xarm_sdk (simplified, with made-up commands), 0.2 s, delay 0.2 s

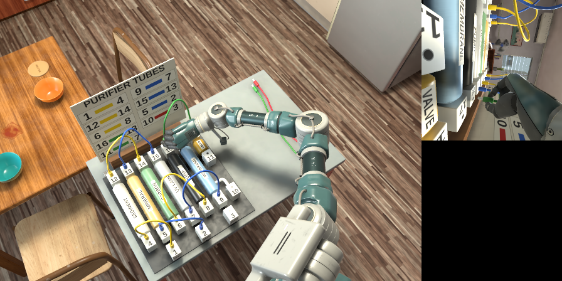R 620 -331 899, 84 13 -53, -4 98 18, 1, tips 15 36 124, 17 58 126, 7 45 63, -10 43 56, -22 42 50. Base. Camera 132 190 2092, 25 -43 -87, -87 -49 -1
arm.set_servo_cartesian([619.7, -331.4, 899.1, 161.4, 56.0, 166.8])
arm.set_gripper_position(5)
arm.move_thumb(14.7, 36.1, 124.1)
arm.move_index(16.7, 58.5, 125.6)
arm.move_middle(6.5, 44.8, 62.7)
arm.move_ring(-10.1, 43.4, 55.6)
arm.move_little(-22.0, 41.7, 50.5)
base.move(0.0, 0.0, 0.0)

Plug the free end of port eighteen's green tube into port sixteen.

arm.set_servo_cartesian([619.0, -334.2, 889.6, 165.0, 56.2, 169.8])
arm.set_gripper_position(0)
arm.move_thumb(16.2, 47.9, 120.1)
arm.move_index(18.2, 46.0, 121.3)
arm.move_middle(6.5, 45.0, 63.3)
arm.move_ring(-10.2, 43.6, 55.5)
arm.move_little(-21.6, 41.7, 50.4)
base.move(0.1, 0.1, 0.0)
